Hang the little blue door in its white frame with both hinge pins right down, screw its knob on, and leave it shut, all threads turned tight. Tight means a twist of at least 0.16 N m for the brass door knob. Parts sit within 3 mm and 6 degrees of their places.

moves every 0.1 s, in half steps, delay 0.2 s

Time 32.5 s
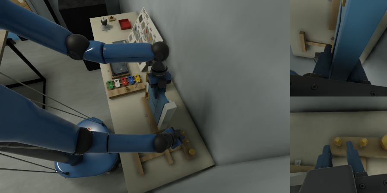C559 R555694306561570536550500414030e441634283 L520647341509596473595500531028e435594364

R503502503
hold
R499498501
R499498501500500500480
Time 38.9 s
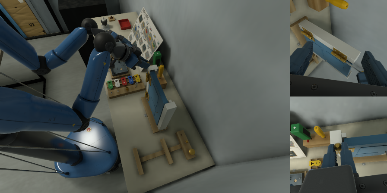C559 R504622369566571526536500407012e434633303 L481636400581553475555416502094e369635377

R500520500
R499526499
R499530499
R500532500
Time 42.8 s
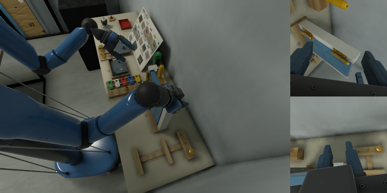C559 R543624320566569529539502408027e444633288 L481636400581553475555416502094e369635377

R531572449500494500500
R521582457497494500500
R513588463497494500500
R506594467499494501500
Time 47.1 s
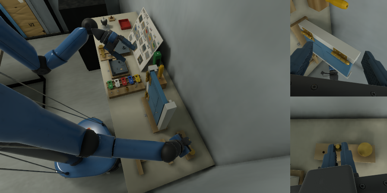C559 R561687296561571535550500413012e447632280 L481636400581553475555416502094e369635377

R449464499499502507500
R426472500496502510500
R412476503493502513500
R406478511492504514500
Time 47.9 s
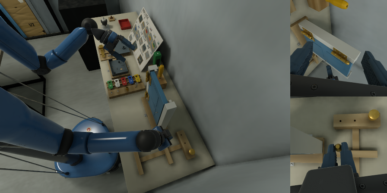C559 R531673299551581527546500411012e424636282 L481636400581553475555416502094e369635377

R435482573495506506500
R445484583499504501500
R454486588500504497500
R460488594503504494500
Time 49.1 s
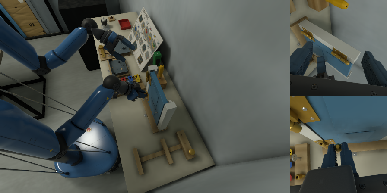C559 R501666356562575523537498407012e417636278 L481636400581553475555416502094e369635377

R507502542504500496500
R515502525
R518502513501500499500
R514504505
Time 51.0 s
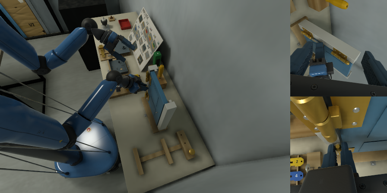C559 R505671369566571526536500407012e423636287 L481636400581553475555416502094e369635377

R500534500
R500530500
R500526500
R500518500
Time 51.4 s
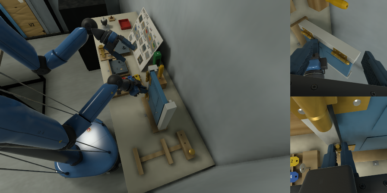C559 R505679369566570526536500407012e423636286 L481636400581553475555416502094e369635377

R499510499
hold
hold
hold
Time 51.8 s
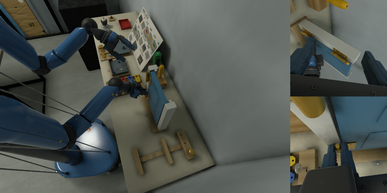C559 R505683369566570526536500407012e423636286 L481636400581553475555416502094e369635377

R500502500499500501515
hold
hold
hold
hold
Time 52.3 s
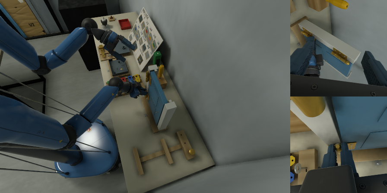C559 R505684369566571526536500407012e423636287 L481636400581553475555416502094e369635377

hold
R500498500
hold
R494494497
R487484493
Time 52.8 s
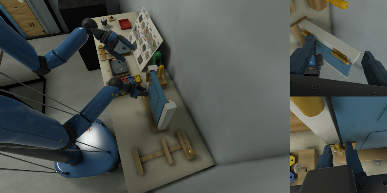C559 R505684369566571526536500407027e423636287 L481636400581553475555416502094e369635377

R482478481501502501528
R483476465500504506500
R489476447499508510500
R497478427501512514500
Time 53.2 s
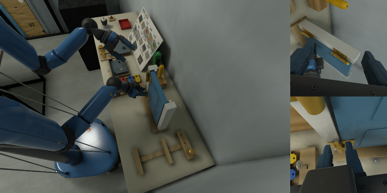C559 R502681367566571525536500407027e422636284 L481636400581553475555416502094e369635377

R506484411501514517500
R517490396501516520500
R524494389501518523500
R525496387502520524500
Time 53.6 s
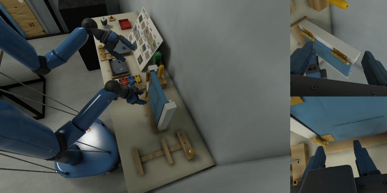C559 R502676351560578521528504404055e416636277 L481636400581553475555416502094e369635377

R527498389502522521500
R530498388504520520500
R535498391505518518500
R543496395503516517500
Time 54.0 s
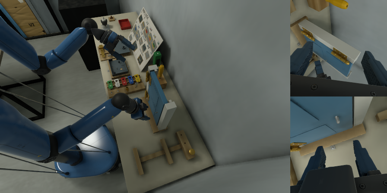C559 R507675326548587515512510401055e411636277 L481636400581553475555416502094e369635377

R554496406502510518500
R568496418499504518500
R581496433495498517500
R593496447492494517500
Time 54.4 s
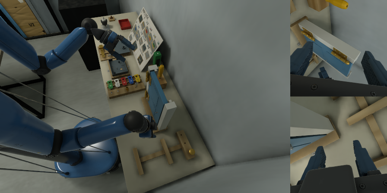C559 R516674304537592514500515401055e418636282 L481636400581553475555416502094e369635377

R600492459491490519500
R605490469489486520500
R605486475487484520500
R602482478487482520500
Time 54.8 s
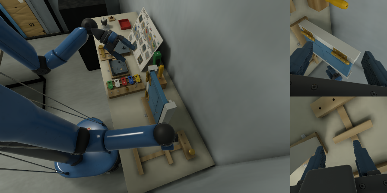C559 R536673292523597511503511401055e444633283 L481636400581553475555416502094e369635377

R593478479489484517500
R579478483491486513500
R557482485492490509500
R536486490495492506500
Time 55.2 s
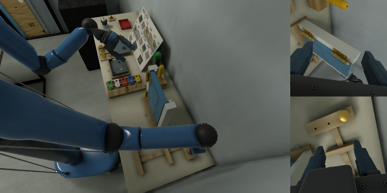C559 R558670286506600505515504401055e475618283 L481636400581553475555416502094e369635377

R520490494497496503500
R508494497
hold
hold
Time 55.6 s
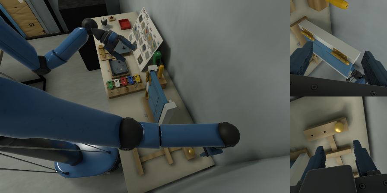C559 R568667284500600501521501402055e488606283 L481636400581553475555416502094e369635377

R500504500 L500502500
R500516500e501514501 L500514500e500516500
R500530500e501532501 L500530500e500532500
R499542501e501540501 L500544500e499542499
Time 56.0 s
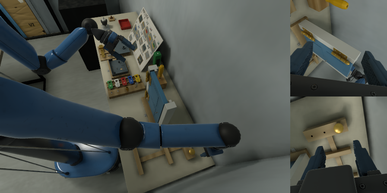C559 R568668284500600500521500402055e488606283 L481637400581553475555416502094e369635377

R501548501e501538501 L500548500e497540497
R500546500e501538501 L500546500e497540497
R500538500e501538501 L499540499e500540500
R500538500e501538501 L499538499e500540500
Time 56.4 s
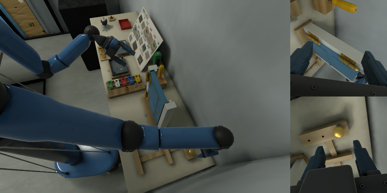C559 R568678284500600500521500402055e488614283 L481647400581553475555416502094e369643376

R500538500e501540501 L497538500e500540500
R500538500e500540500 L500538500e500540500
R497538500e500540500 L500538500e501540501
R499530499e500540500 L500530500e503538503
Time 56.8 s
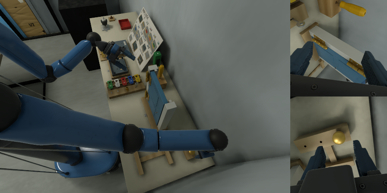C559 R568687284500600500521500402055e488623283 L481656400581553475555416502094e369652376

R500516500e501530501 L500516500e506530503
hold
hold
hold
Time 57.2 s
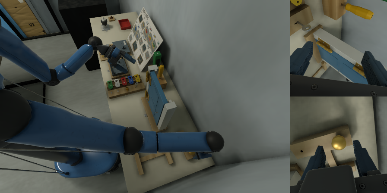C559 R568692284500600500521500402055e488631283 L481661400581553475555417502094e369660377

hold
R500502500
R500512500
R499524499499500501500
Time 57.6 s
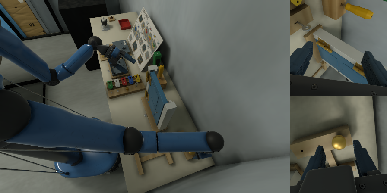C559 R568692284500600500521500402055e488631283 L481661400581553475555416502094e369660377

R500534500
R500536500500498500488
R500530500
R500520500500500500500
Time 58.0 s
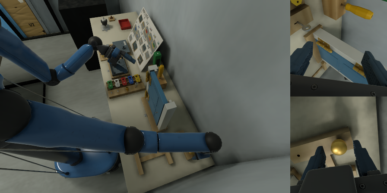C559 R568698284500600500521500402055e489630283 L481661400581553475555416502094e369660377

R500510500
hold
hold
R499500499500500500460
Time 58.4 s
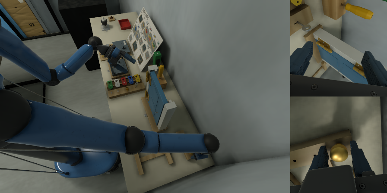C559 R568702284500600500521500402043e490629283 L481661400581553475555416502094e369660377

R500500500500500500460
R500500500500500500468
hold
hold
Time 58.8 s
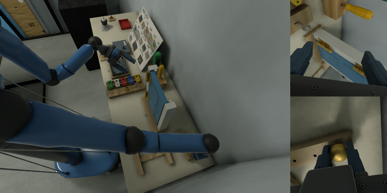C559 R568702284500600500521500402030e490629283 L481661400581553475555416502094e369660377

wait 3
R500488500
R497478500499496499500
R491474498494488495500
R481476494488478489500
R471478490481466482500 L497498500
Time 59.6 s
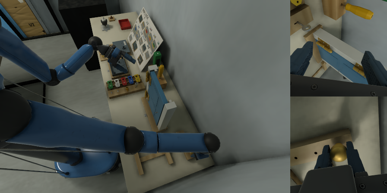C559 R568699284501600499524499403030e489630283 L481661400581553475555417502094e369660377

R461484486477456478500
R448492485469448474500
R440496488462442473500
R433492493458440475500
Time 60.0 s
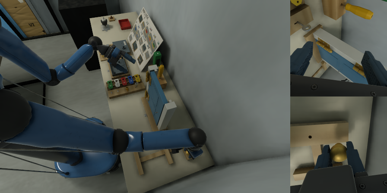C559 R561695281518598486549479415030e474643285 L481661400581553475555416502094e369660377

R430488496454440476500
R431484501448442479500
R432480508446444482500
R437478515443444485500
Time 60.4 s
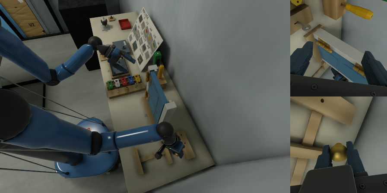C559 R546693280545584470572446456030e446658286 L481661400581553475555416502094e369660377

R443476521440444485500
R450476527439446487500
R456476533437446488500
R463476540436446490500
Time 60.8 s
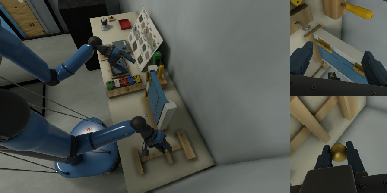C559 R532688284568562462571432516030e420661282 L481661400581553475555416502094e369660377

R466476545436446490500
R468476549436448487500
R470476554437450485500
R473476559437450485500
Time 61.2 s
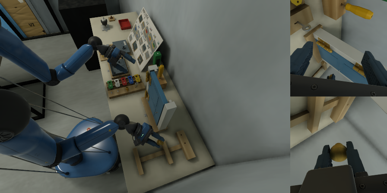C559 R524682293587538469548450572030e404659274 L481661400581553475555416502094e369660377

R473476562436450484500
R471476563436452481500
R470476565437454480500
R470476565437456477500
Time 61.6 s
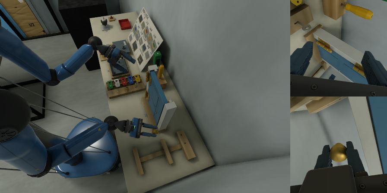C559 R518677306598517492510491599030e397656265 L481661400581553475555416502094e369660377

R473478562440460477500
R481484553448466479500
R490486543461474483500
R500490530474484490500
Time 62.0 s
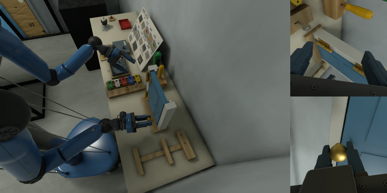C559 R511672320598503519481538591030e393654260 L481661400581553475555416502094e369660377

R506492520487490493500
R509496511496494496500
R510498504
hold
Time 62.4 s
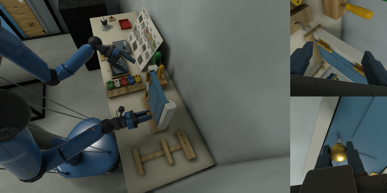C559 R511670327595500531474555580030e393654261 L481661400581553475555416502094e369660377

hold
hold
R501500501
R506502503
R509502502
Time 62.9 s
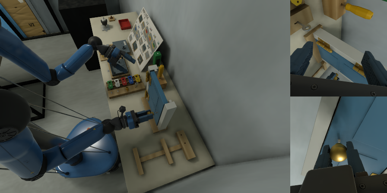C559 R512670327595500531474555580030e393655262 L481661400581553475555416502094e369660377

R511500502
R513500504
R513500504
R513498504
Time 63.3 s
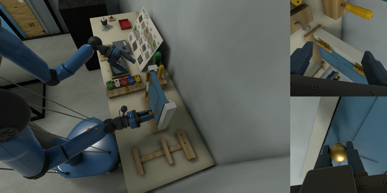C559 R514670328595500531474555580030e395656264 L481661400581553475555416502094e369660377

R513498504
R511500502
R509500502501498499500
hold
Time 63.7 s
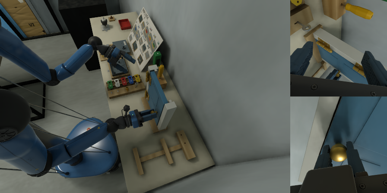C559 R517670329595500531474555580030e396657266 L481661400581553475555416502094e369660377

R503498500
hold
hold
R503498500544502514500
R503498500589502528500
